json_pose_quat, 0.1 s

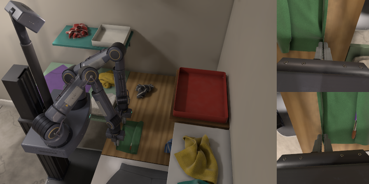R 363 -24 776, 0 0 -100, 100 -6 0, 6. L 372 159 775, 0 0 -100, -100 6 0, 2. Base. Camera 681 -927 2154, -13 70 -70, 99 16 -2
{"right": {"position": [0.363, -0.024, 0.776], "rotation": [0.001, -0.727, -0.687, 0.002], "gripper": 0.006}, "left": {"position": [0.372, 0.159, 0.775], "rotation": [0.001, 0.686, -0.728, 0.001], "gripper": 0.002}, "base": [0.000, 0.000, 0.000]}

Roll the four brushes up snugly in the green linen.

{"right": {"position": [0.362, -0.023, 0.769], "rotation": [0.001, -0.727, -0.687, 0.001]}, "left": {"position": [0.371, 0.159, 0.769], "rotation": [0.000, 0.686, -0.727, 0.001], "gripper": 0.004}}
